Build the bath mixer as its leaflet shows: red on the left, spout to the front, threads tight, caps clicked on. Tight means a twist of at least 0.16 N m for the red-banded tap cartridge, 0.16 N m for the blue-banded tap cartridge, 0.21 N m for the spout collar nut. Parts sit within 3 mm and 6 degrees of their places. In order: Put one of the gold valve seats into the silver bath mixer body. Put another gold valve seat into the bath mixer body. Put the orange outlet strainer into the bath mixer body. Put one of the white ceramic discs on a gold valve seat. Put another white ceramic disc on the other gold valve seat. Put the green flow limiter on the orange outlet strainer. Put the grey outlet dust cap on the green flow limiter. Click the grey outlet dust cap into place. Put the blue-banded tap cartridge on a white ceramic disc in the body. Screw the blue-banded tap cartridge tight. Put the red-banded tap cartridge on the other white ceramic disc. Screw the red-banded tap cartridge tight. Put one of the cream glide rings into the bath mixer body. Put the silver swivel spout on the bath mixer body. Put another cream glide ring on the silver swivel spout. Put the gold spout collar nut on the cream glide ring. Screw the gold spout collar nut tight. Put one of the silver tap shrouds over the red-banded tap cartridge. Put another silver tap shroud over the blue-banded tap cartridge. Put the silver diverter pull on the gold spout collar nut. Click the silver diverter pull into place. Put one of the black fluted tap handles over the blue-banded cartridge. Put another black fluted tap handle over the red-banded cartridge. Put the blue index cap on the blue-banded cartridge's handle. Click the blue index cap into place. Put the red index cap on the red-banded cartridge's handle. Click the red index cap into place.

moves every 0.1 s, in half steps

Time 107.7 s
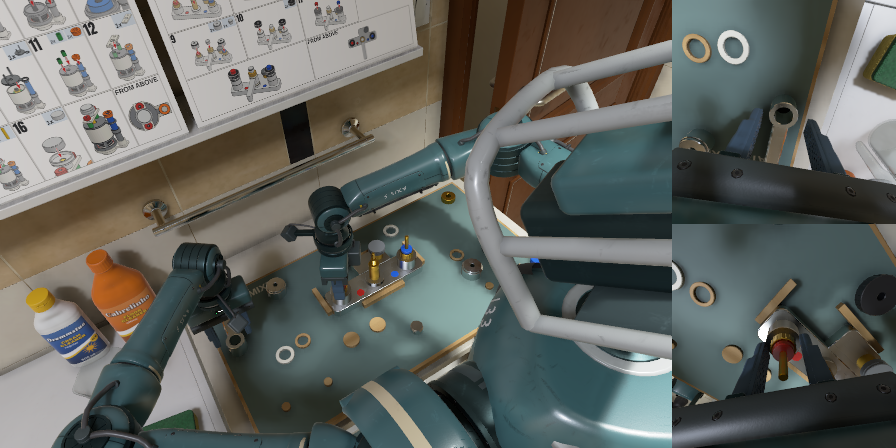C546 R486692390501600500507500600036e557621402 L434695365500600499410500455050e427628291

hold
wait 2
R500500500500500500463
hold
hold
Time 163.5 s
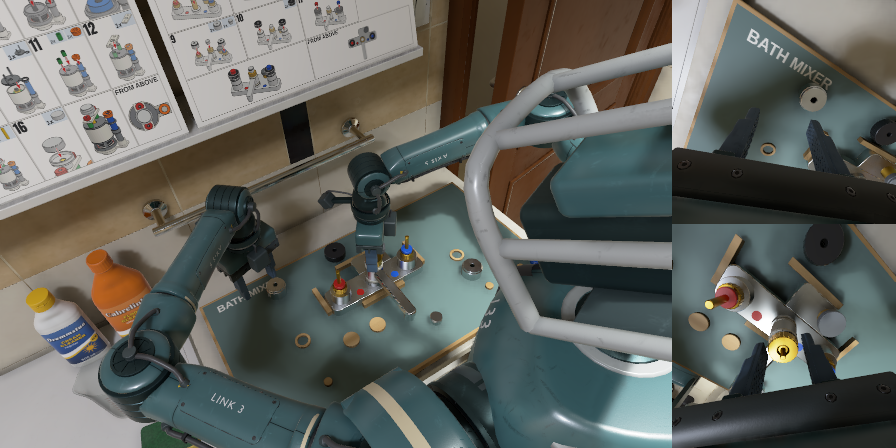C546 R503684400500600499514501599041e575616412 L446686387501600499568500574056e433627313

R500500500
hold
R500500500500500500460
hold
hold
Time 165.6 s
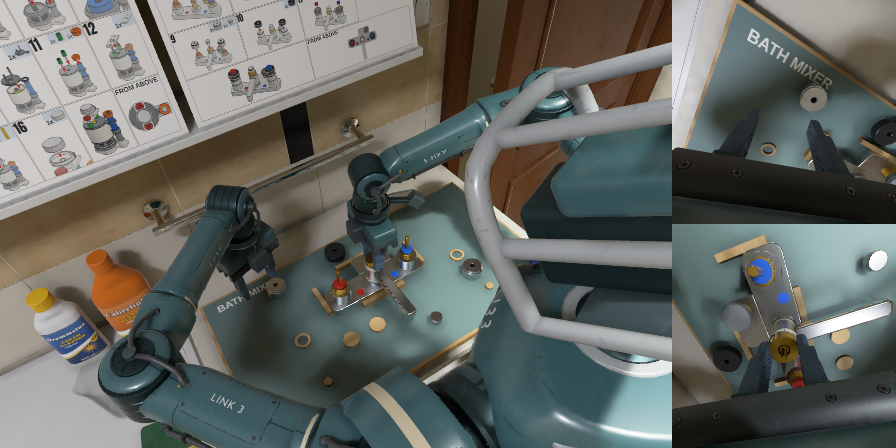C546 R503685399501600499532499405030e573608410 L446686387501600499568500574056e433626313

R499500503500608500500
R499500503500608500500
R499500503500610500500
R499500503502608499500e491478489
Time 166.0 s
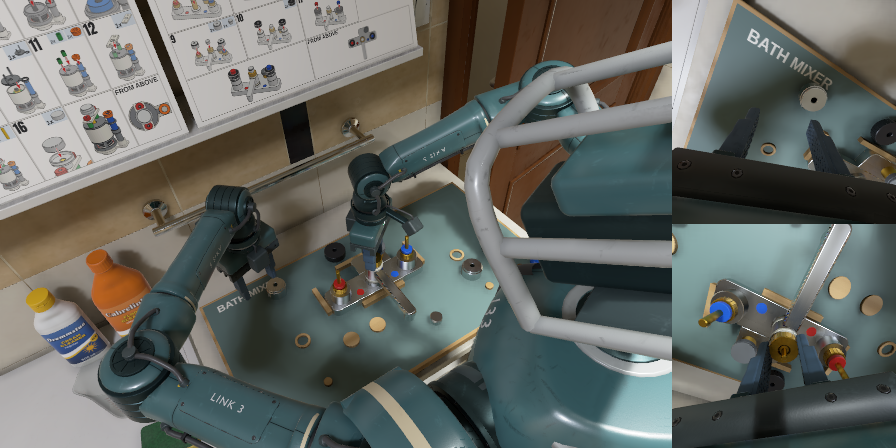C546 R503685399500600499453500412030e573605409 L446686387501600499568500574056e433626313

R500502504502608499500
R500502504502608499500
R500502504502608499500
R500502504502608499500
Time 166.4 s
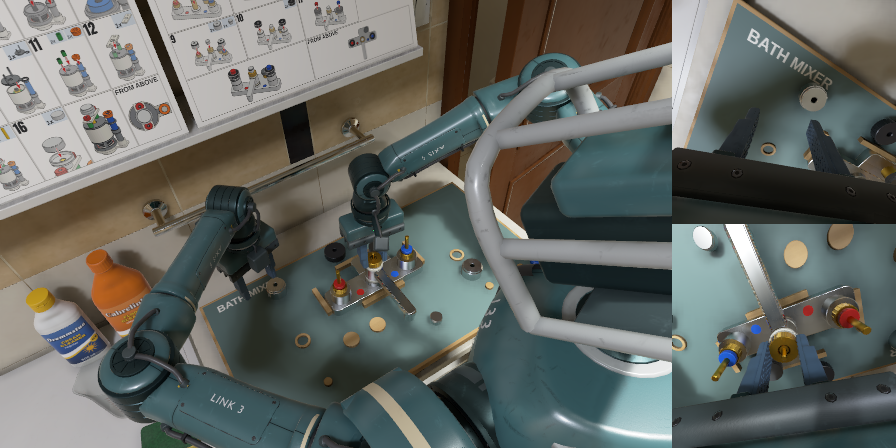C546 R503685399500600499404500473030e571601407 L446686387501600499568500574056e433626313

R500502504502608499500e489476486
R502502506502608499500
R502502506502608499500
R503502505502610499500
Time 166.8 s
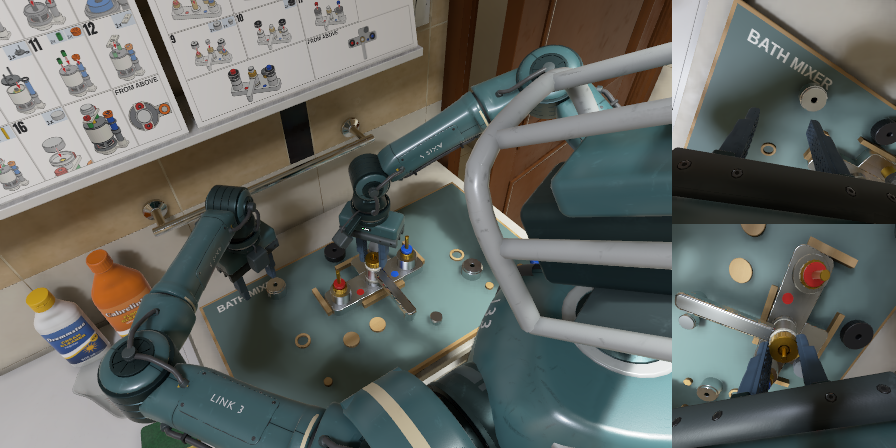C546 R503685399500600499415500552030e569596404 L446686387501600499568500574056e433626313

R503502505502608499500
R503502505502584499500
R503502505502542499500
hold
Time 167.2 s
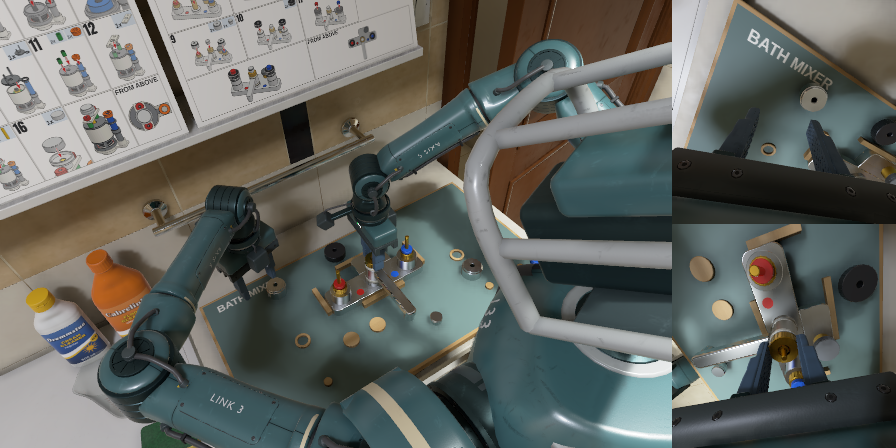C546 R503685399500600500458500591030e568593401 L446686387501600499568500574056e433626313

hold
R503502505502498499511
hold
hold
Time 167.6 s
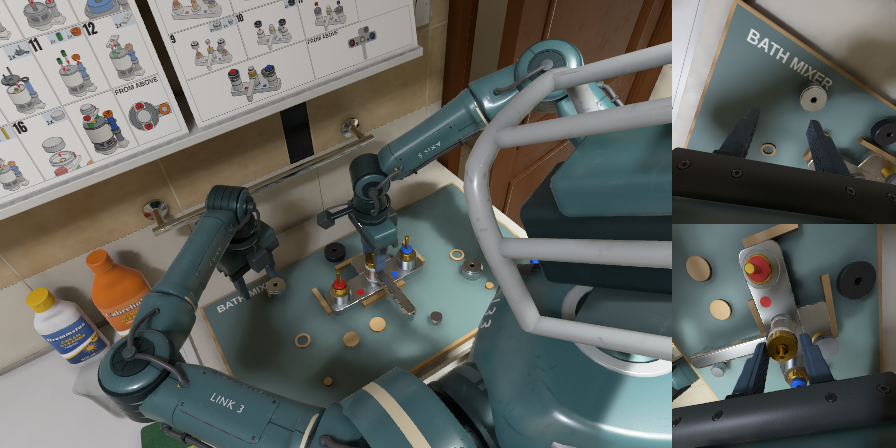C546 R503685400500600500458500591040e568592401 L446686387501600499568500574056e433626313

hold
R499500498500492500500
R500500500499454498500
R500500500499414498500
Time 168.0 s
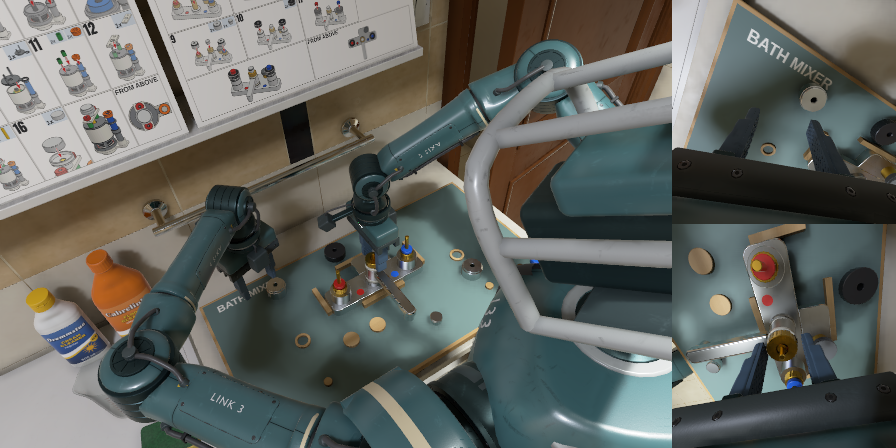C546 R503685400501600500445500583041e568594402 L446686387501600499568500574056e433626313

R500500500500396500500
R499500498500392500500
R499500498500392500500
R500500500500392500500e508514509
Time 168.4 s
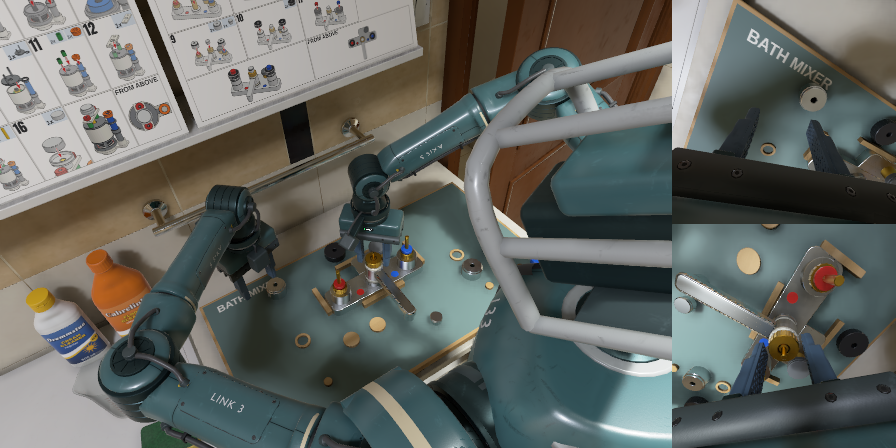C546 R503685400501600500402501518041e570599405 L446686387501600499568500574056e433626313

R500500500500392500500
R500500500500392500500
R500500500499392498500
R500500500499392498500
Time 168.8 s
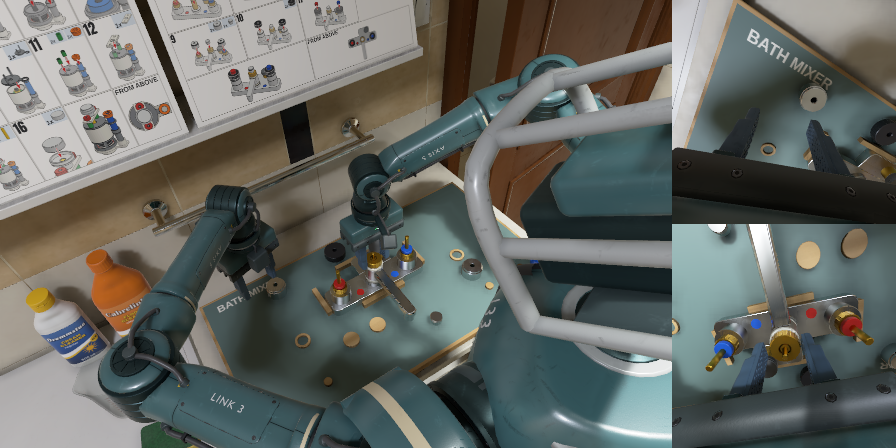C546 R503685400501600500419501441041e572602407 L446686387501600499568500574056e433626313

R500500500500392500500
R500500500500392500500
R499500498500392500500
R498500501498392501500e502508503
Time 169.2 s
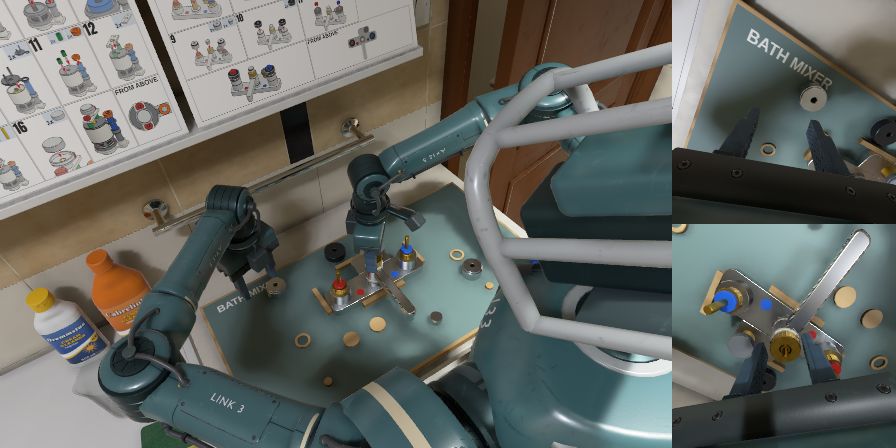C546 R503685400501600500488500401041e573607409 L446686387501600499568500574056e433626313

R500500500498392501500
R500500500500392500500
R500500500500390500500
R500500500500392500500
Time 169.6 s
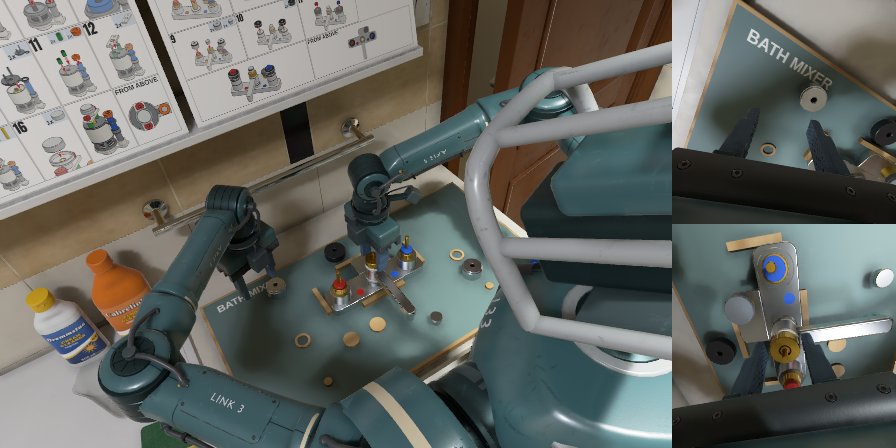C546 R503685400500600500564499423041e574609410 L446686387501600499568500574056e433626313

R500500500500392500500
R500500500500392500500
R500500500500392500500
R500500500500392500500
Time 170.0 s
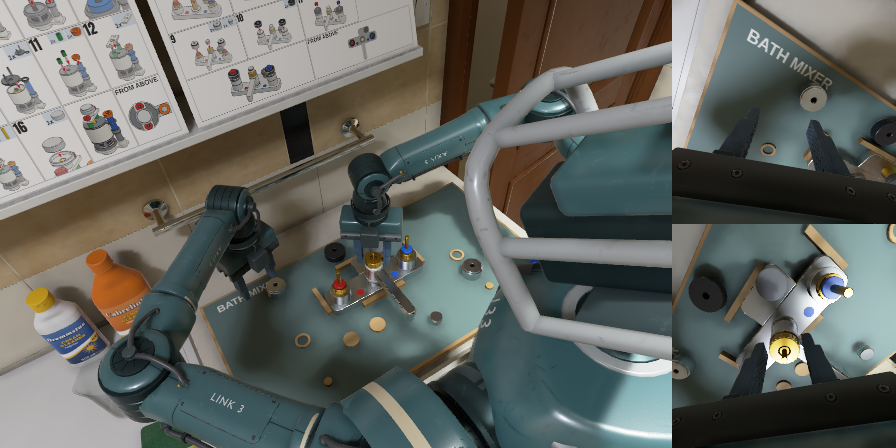C546 R503685400500600500600500494041e575612411 L446686387501600499568500574056e433626313

R500500500500392500500e500502500
R500500500500392500500
R499500498502390499500
R500500500502392499500
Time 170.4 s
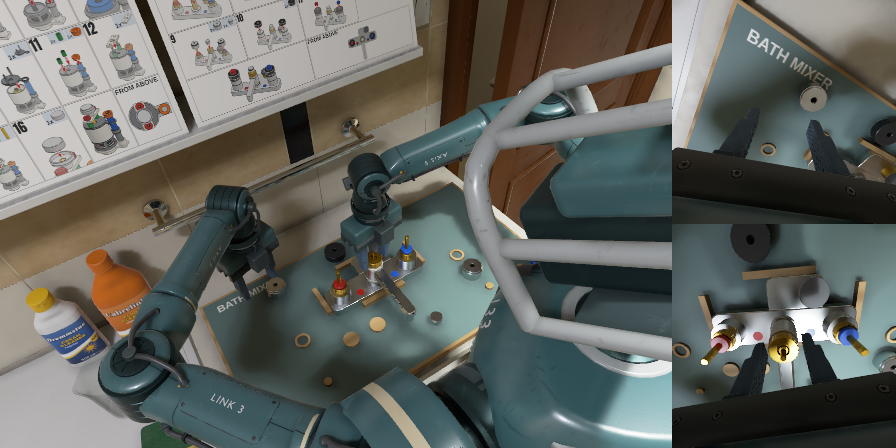C546 R503685400500600500572500569041e575614411 L446686387501600499568500574056e433627313

R500500500500392500500
R500500500500398500500
R500500500500438500500
R500500500500478500500
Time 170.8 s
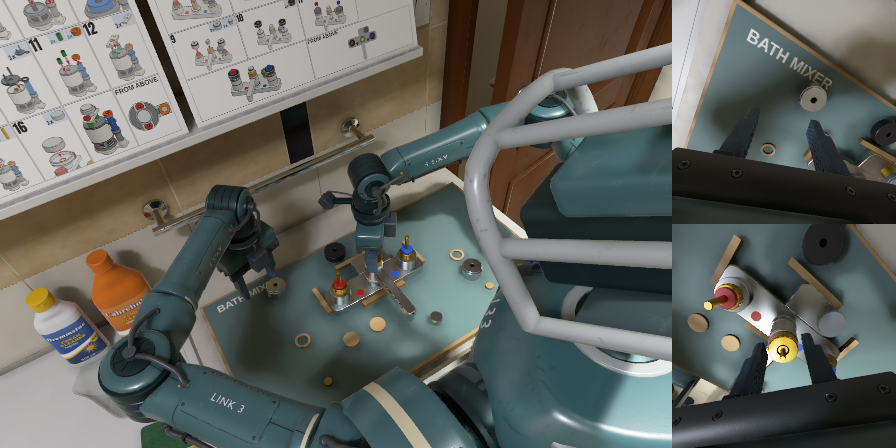C546 R503685400500600500513500599041e575616412 L446686387501600499568500574056e433627313

hold
hold
R500500500500500500460
hold
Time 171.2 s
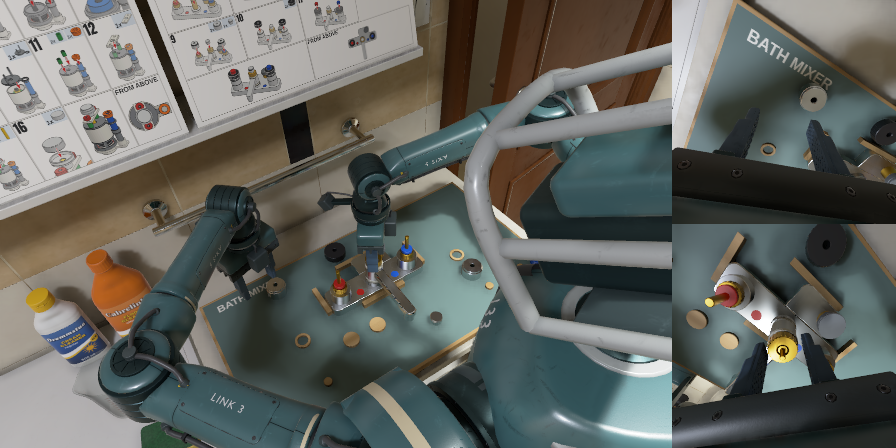C546 R503685400500600500511500599035e575616412 L446686387501600499568500574056e433627313

hold
hold
R499500503500508500500
R499500503500546500500
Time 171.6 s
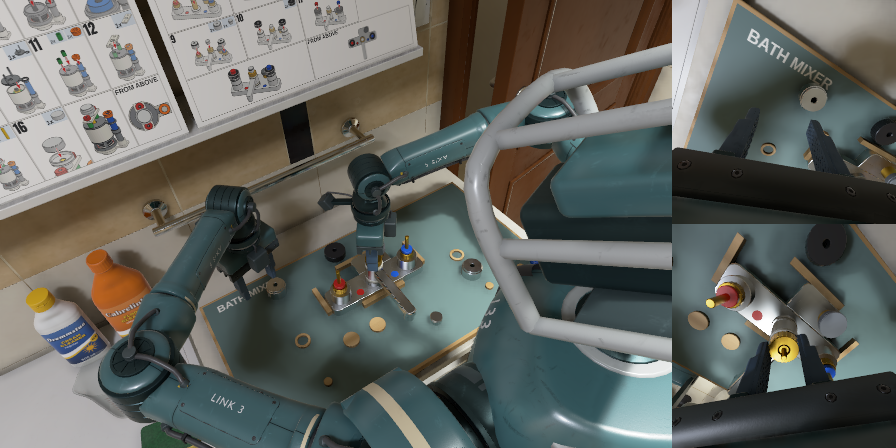C546 R503685399500600500518500598031e575616412 L446686387501600499568500574056e433627313

R499500503500586500500e496488498
R499500503500602500500
R501500502500606500500
R501500502500608500500
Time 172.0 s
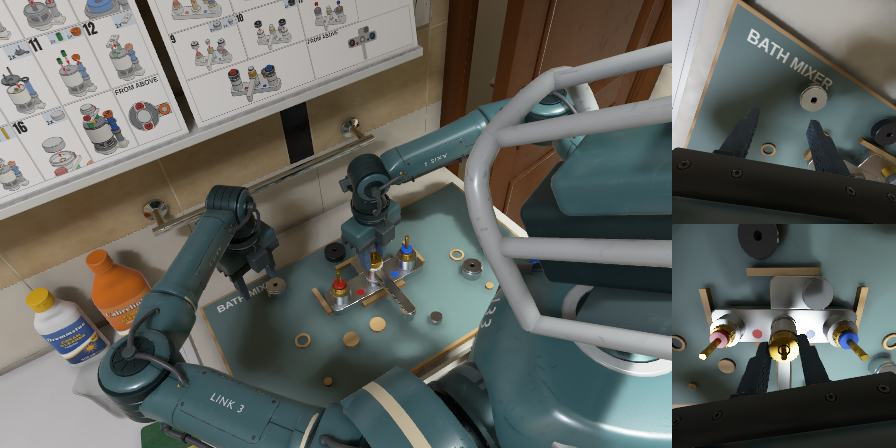C546 R503685399501600500581500559031e575614411 L446686387501600499568500574056e433626313

R501500502500606500500
R499500503500606500500e498486497
R499500503500606500500
R499500503500606500500
